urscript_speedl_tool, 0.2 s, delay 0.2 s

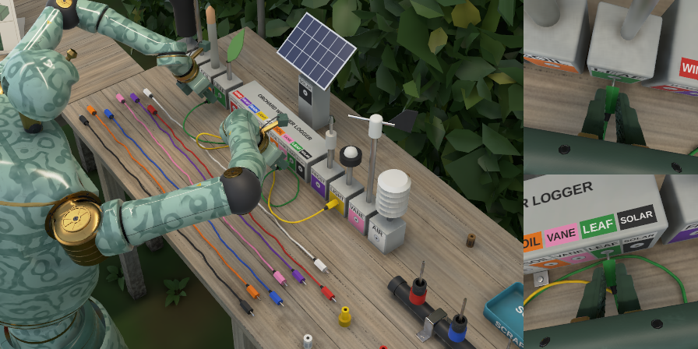R 1 1389 1433, 45 83 32, 58 -1 -81, 13. L -189 1393 1703, 39 88 26, 56 -1 -83, 13. Base. Camera 2279, -2 71 71, 100 3 0

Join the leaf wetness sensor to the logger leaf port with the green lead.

speedl(in_tool([0.007, -0.001, 0.001, 0.00, 0.00, 0.00]), a=5) # right
rq_move(255) # right
speedl(in_tool([0.006, -0.001, 0.002, 0.00, 0.00, 0.00]), a=5) # left
rq_move(254) # left
set_base([0.000, 0.000, 0.00])
